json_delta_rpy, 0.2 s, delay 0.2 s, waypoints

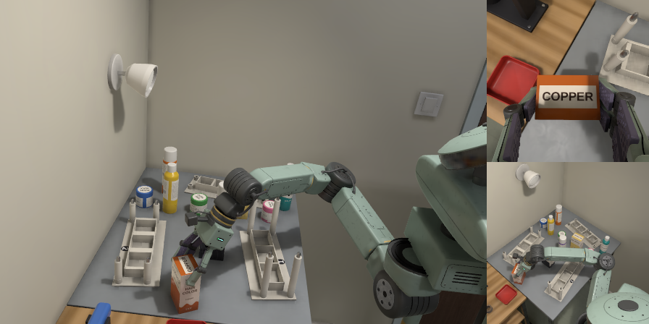R 742 -34 106, 45 23 -86, 45 -89 0, 71. Base. Camera 658 790 800, -2 -90 -43, -99 -3 11

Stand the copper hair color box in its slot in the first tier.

{"arm": {"position": {"x": -43.4, "y": -28.2, "z": 52.6}, "rotation": {"roll": 0.0, "pitch": -0.1, "yaw": 0.0}, "grip": 0.58}, "base": {"forward": 0.0, "left": -0.1, "turn_left": 0.0}}
